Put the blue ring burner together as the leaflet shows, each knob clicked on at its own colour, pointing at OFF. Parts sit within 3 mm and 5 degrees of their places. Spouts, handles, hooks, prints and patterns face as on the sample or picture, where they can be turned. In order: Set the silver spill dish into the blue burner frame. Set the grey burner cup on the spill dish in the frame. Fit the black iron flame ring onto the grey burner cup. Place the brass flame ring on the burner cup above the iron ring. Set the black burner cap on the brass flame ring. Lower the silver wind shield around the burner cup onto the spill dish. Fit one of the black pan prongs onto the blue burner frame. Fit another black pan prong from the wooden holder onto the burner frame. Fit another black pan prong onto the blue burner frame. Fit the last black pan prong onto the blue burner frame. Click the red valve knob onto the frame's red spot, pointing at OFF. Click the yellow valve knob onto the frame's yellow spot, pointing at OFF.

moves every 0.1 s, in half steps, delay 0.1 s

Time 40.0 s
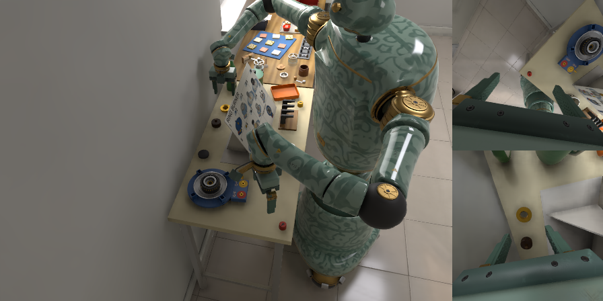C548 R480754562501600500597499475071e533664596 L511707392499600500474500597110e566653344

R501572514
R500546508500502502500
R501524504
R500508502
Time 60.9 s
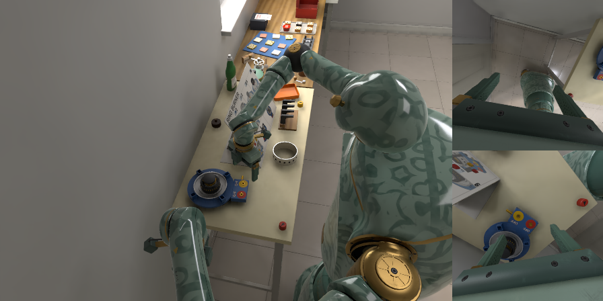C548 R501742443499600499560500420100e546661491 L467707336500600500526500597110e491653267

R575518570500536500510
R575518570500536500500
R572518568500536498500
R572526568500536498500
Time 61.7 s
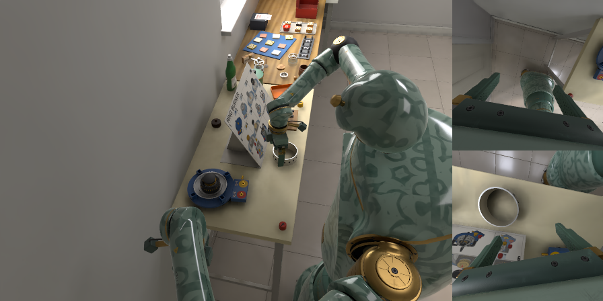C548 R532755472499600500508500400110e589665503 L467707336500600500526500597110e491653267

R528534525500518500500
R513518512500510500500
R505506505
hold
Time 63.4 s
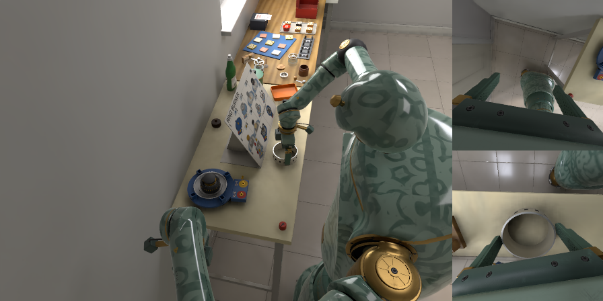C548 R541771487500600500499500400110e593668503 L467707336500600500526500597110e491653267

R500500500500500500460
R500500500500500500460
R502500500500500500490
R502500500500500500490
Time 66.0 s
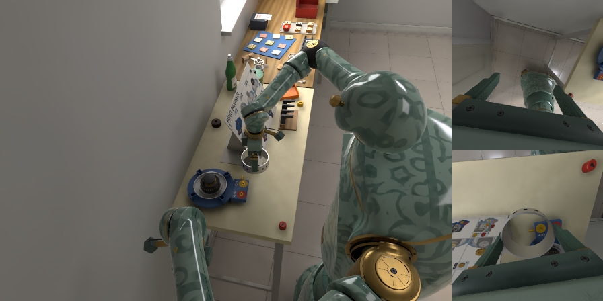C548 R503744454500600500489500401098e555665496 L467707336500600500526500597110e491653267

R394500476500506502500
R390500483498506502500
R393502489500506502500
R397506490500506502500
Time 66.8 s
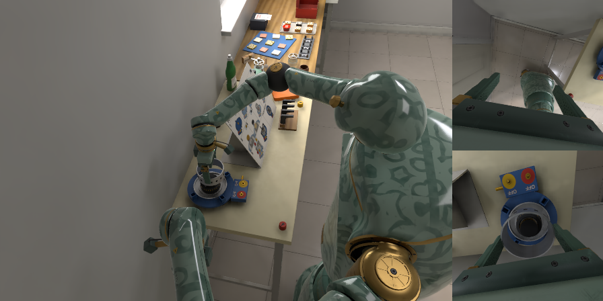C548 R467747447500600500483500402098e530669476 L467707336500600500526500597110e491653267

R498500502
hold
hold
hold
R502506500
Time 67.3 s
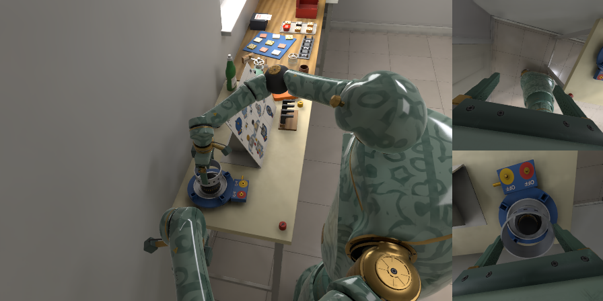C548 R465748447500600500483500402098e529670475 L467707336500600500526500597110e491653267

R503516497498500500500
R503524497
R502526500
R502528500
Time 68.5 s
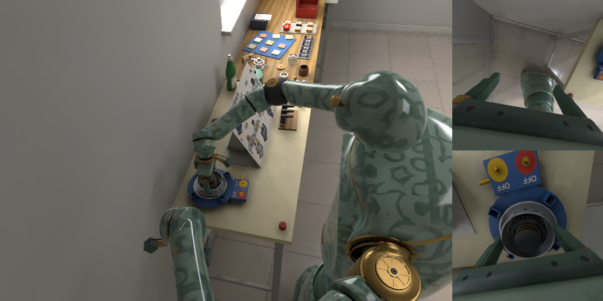C548 R466764447499600499482499402098e528679472 L467707336500600500526500597110e491653267

hold
R502504502
hold
R502504502500500500512
hold
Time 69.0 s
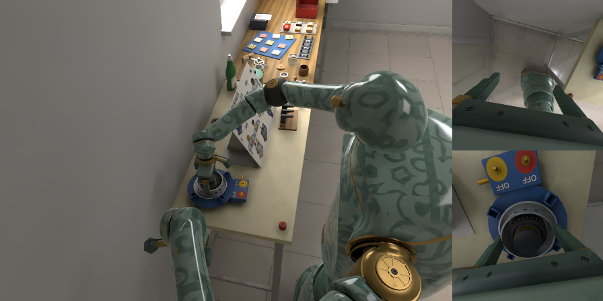C548 R466764447499600500483499402099e528679471 L467707336500600500526500597110e491653267

hold
hold
R502496498
R500484500
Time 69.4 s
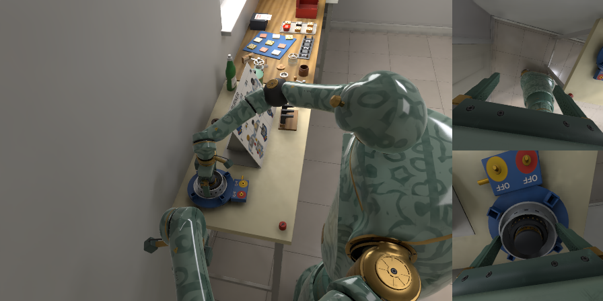C548 R466764447500600500483499402110e528680471 L467707336500600500526500597110e491653267

R504470501
R527462500
R553462499
R580464501
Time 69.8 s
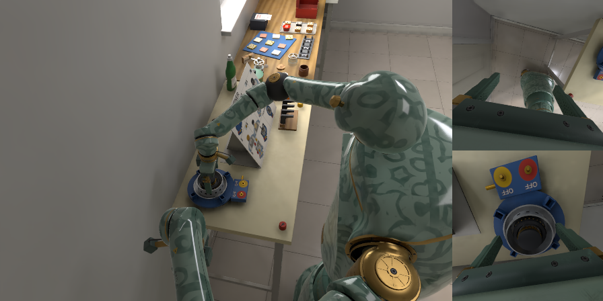C548 R471757447499600500483500402110e532675477 L467707336500600500526500597110e491653267

R601466504500502498500
R609468511
R613472518500500498487
R610476525
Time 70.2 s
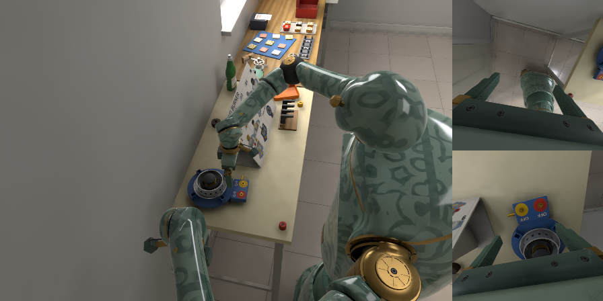C548 R492751449499600500482500402104e547670491 L467707336500600500526500597110e491653267

R612482533500502498477
R606488544
R598494556500500498484e605482538
R589498570500500500500e609482529
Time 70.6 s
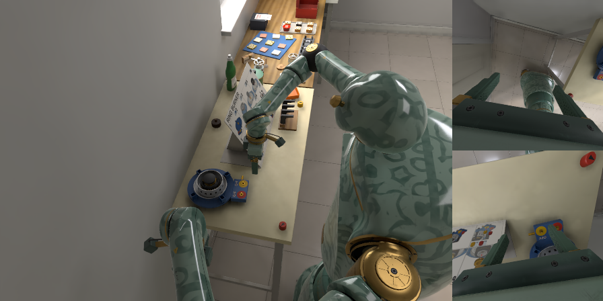C548 R514748458499600499481499402065e568666500 L467707336500600500526500597110e491653267

R583500580500502500484
R572500586
R564500594502500498484
R553500599
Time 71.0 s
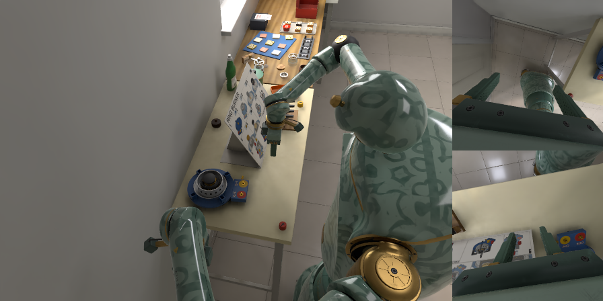C548 R530748476499600499481499402033e592664503 L467707336500600500526500597110e491653267

R545500603500500498490
R540502606
R536502609
R530502608
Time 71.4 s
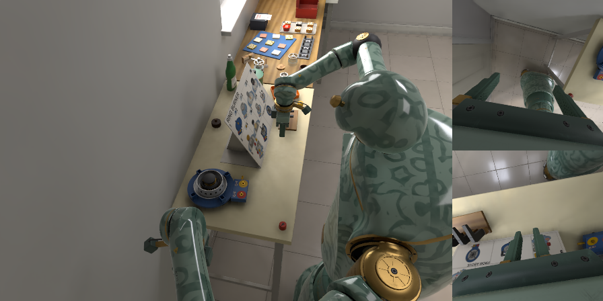C548 R539748498500600499481499402023e605663501 L467707336500600500526500597110e491653267

R525504611502502502500
R518508609
R511510604
R504510583
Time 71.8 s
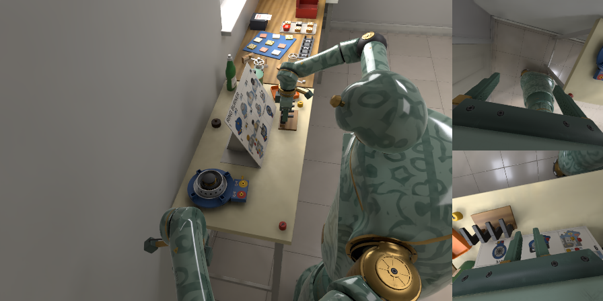C548 R543750521499600499480499402023e606662501 L467707336500600500526500597110e491653267

R498508556
R498504529
hold
R500500502
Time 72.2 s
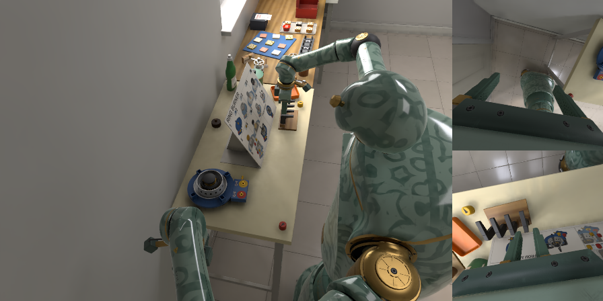C548 R543751529499600500480499402023e603663502 L467707336500600500526500597110e491653267

hold
hold
hold
R500512502
R499528506
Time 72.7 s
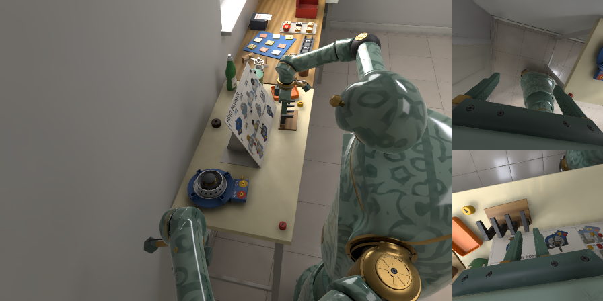C548 R543751529499600500480500402023e603663502 L467707336500600500526500597110e491653267

R499542506500498500500
R499548504
R500542502
R502534500
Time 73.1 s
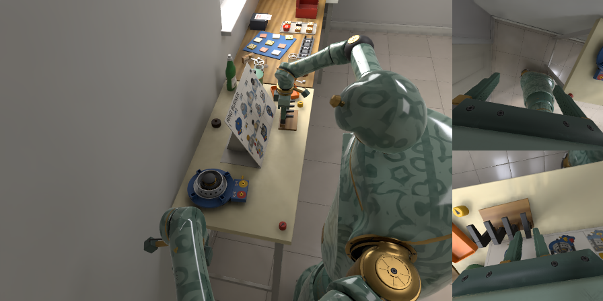C548 R543761530499600500481500402023e598665502 L467707336500600500526500597110e491653267

R500518498
R500506500
hold
R502498500500500500477
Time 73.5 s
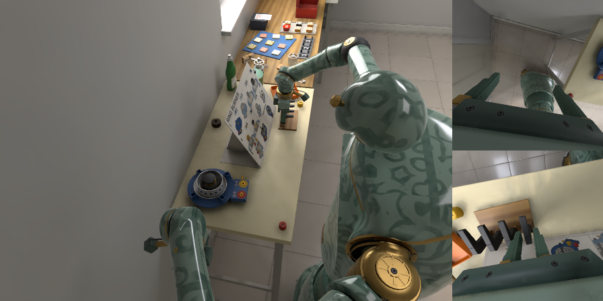C548 R543764530499600500481500402023e596666503 L467707336500600500526500597110e491653267

hold
hold
hold
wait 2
R500486500
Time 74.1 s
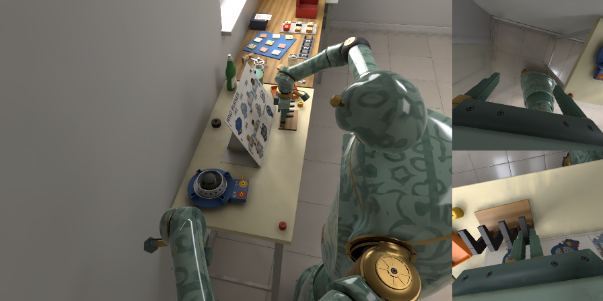C548 R543764530499600500481500402010e596666503 L467707336500600500526500597110e491653267

R500468500
R500448500
R502432500
R500412498
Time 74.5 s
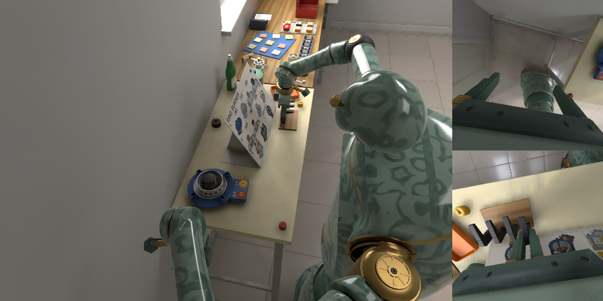C548 R543754530499600500481500402010e601664502 L467707336500600500526500597110e491653267

R499398494
R492400473500508498500
R484416448500514498500
R475440422500516500500
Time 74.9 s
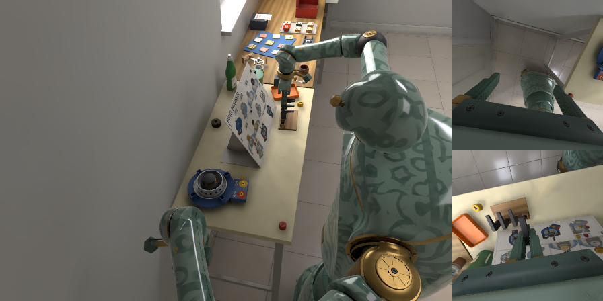C548 R541735525500600500476500403010e608661501 L467707336500600500526500597110e491653267

R469462405500516500500
R467478397498516500500
R466488393498518500500
R464494393498518500500
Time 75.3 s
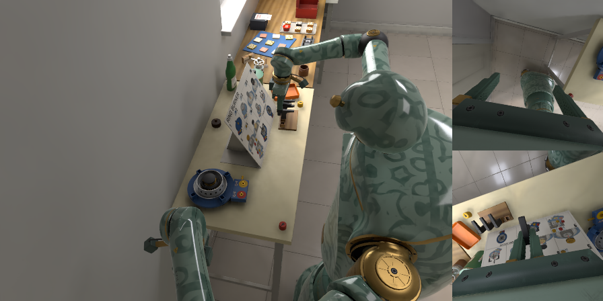C548 R535729507499600500466500406010e608660501 L467707336500600500526500597110e491653267

R463498396498516498500
R455498399500516498500
R446500405500516500500
R434500412498516500500e407502504
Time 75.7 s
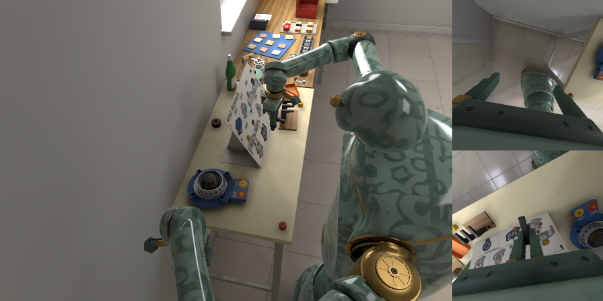C548 R525729483500600501453501412010e594662503 L467707336500600500526500597110e491653267

R423498421498516500500
R414496433500518502500
R408498445500518500500
R401498458498516500500
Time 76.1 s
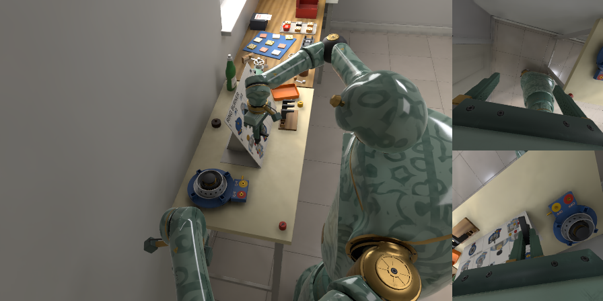C548 R506729469500600500442500418010e571663501 L467707336500600500526500597110e491653267

R395498472498516502500
R392500483500516502500
R389500490500518502500
R392508493500518502500
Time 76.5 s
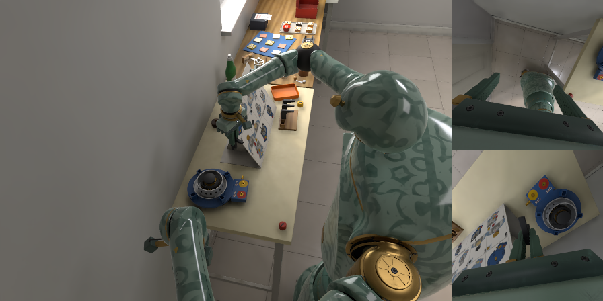C548 R487729465500600500434500425010e555664496 L467707336500600500526500597110e491653267

R392516495500516502500
R397530496500516502500
R403546497500516502500
R424568498500516502500
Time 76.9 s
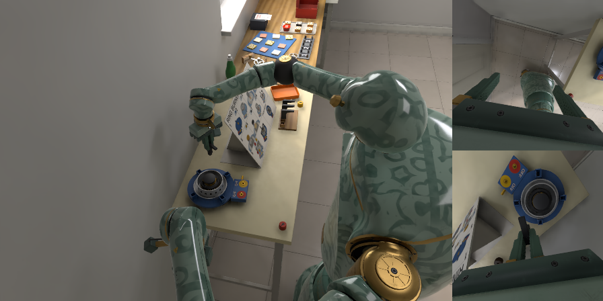C548 R462736463500600500424500435010e532669479 L467707336500600500526500597110e491653267

R445578500500516502500
R470570503502512502500
R489548505502508502500
R499526504
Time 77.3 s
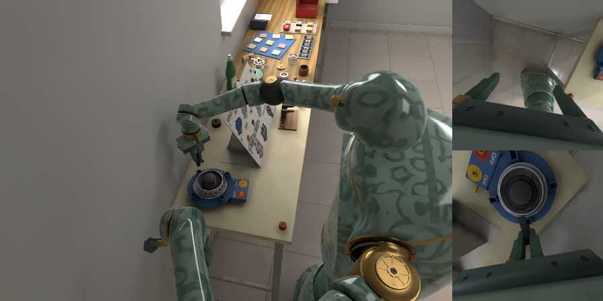C548 R454750463500600500418500442010e525677468 L467707336500600500526500597110e491653267

R503510503
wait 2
R500496500
hold
R500498500
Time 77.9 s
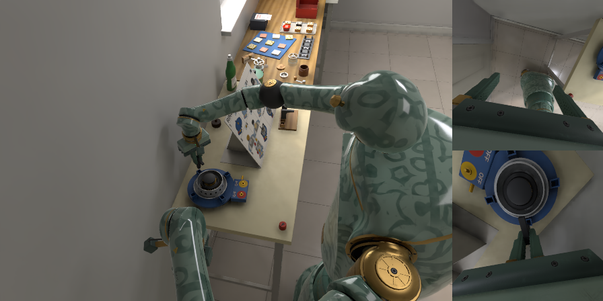C548 R454751463500600500418500443010e525678467 L467707336500600500526500597110e491653267

R499504496
R499512494
R501518494
R502520498
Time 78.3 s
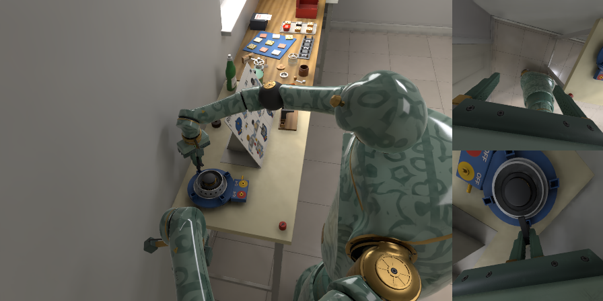C548 R454753462500600500418500442010e524679466 L467707336500600500526500597110e491653267

R502522500
R500522500498500500500
R500520500
R498516502
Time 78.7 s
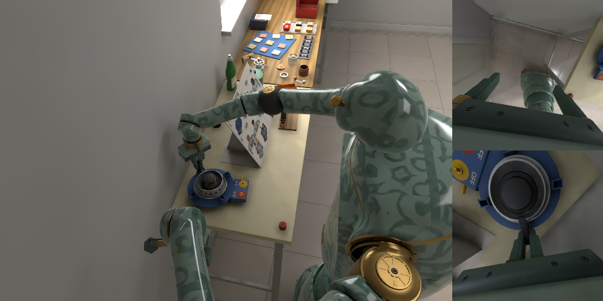C548 R454759462500600499418500442010e524682463 L467707336500600500526500597110e491653267

R498510502
hold
hold
hold
R498502502502500500512
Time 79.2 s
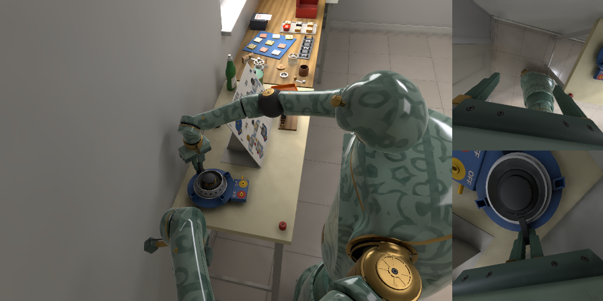C548 R454760462500600499418500442010e523683462 L467707336500600500526500597110e491653267

hold
R500502500500500502500
hold
R502488500
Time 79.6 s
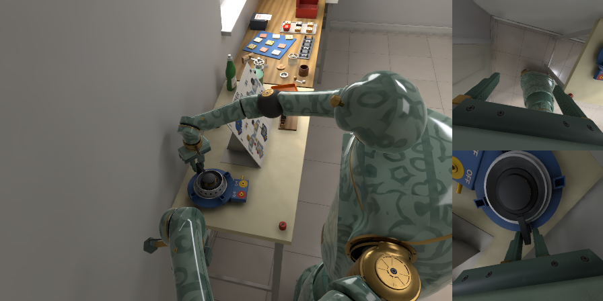C548 R454760462500600500418500442022e523683462 L467707336500600500526500597110e491653267

R500474500
R504460501
R515450501500498500500
R531436501500492500500
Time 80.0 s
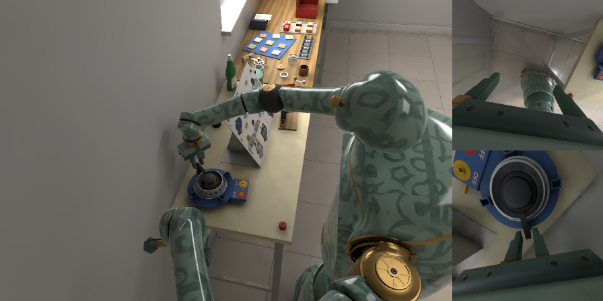C548 R454754462500600500418500442022e524681465 L467707336500600500526500597110e491653267

R556424502500488500500
R575418504500486498500
R584420508500484498500
R588422511500482498500
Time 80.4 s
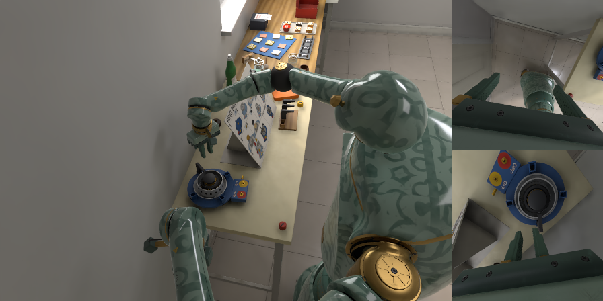C548 R466739463499600501424500435022e534672480 L467707336500600500526500597110e491653267

R591428515498482498500
R593436522498484498500
R599446529500484498500
R600462537500484498500
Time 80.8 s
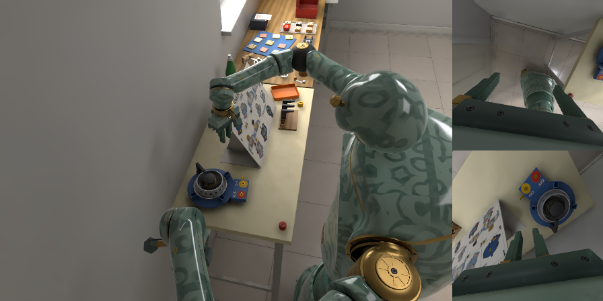C548 R488723468499600500433499425022e556662496 L467707336500600500526500597110e491653267

R601480547500482498500
R599494560500482498500
R593498568500484498500
R586498575500484498500
